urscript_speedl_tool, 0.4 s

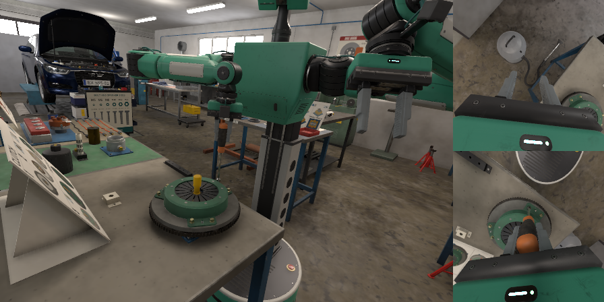R 4 208 739, -1 100 0, 100 1 -3, 29. L 262 61 362, -12 88 -46, -97 0 26, 45. Base. Camera 445, 3 33 94, 100 -9 0

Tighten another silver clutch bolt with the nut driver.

speedl(in_tool([0.000, 0.009, 0.000, -0.01, 0.00, 1.89]), a=5) # right
rq_move(254) # right
speedl(in_tool([0.000, 0.000, 0.000, 0.00, 0.00, 0.00]), a=5) # left
rq_move(150) # left
set_base([0.000, 0.000, 0.000])
